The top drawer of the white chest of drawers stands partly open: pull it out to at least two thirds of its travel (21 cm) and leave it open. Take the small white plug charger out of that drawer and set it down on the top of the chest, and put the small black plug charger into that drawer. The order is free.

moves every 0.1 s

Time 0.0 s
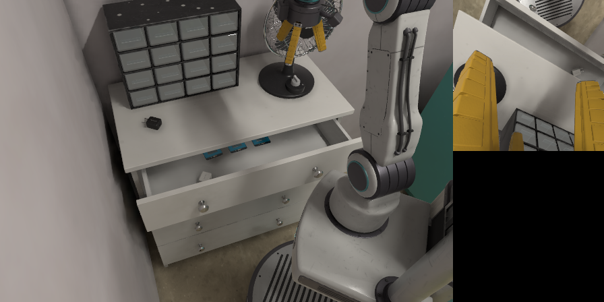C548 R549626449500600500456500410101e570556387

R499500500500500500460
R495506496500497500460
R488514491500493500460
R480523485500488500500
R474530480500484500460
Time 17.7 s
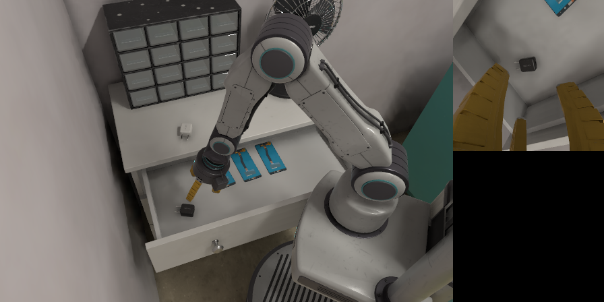C548 R483691385470595509595530496069e524574373

R513460497
R509470498
R506481499
R502491500
hold
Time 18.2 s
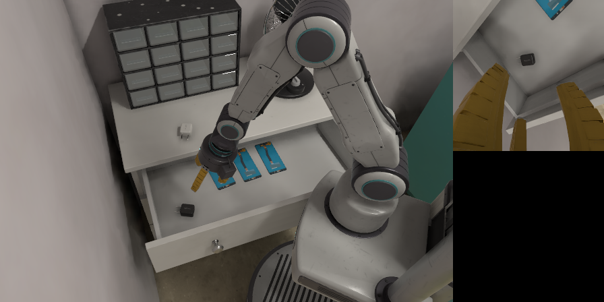C548 R487679384471595509595530496069e536563370

hold
hold
hold
hold
hold
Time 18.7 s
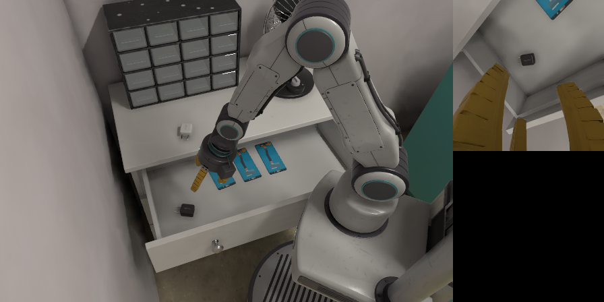C548 R487679384471595509595530496069e536564370

hold
R500500501
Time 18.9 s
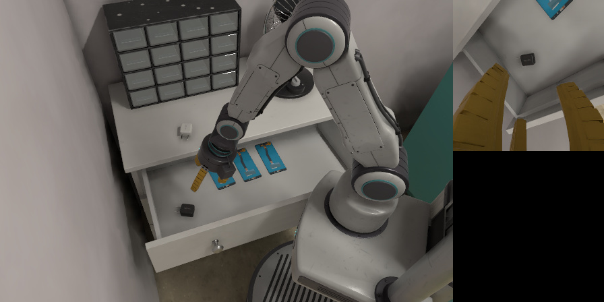C548 R487679384471595509595530496069e536564370

hold
hold
R500500501
hold
hold
hold
hold
hold
hold
hold
R500500501
done
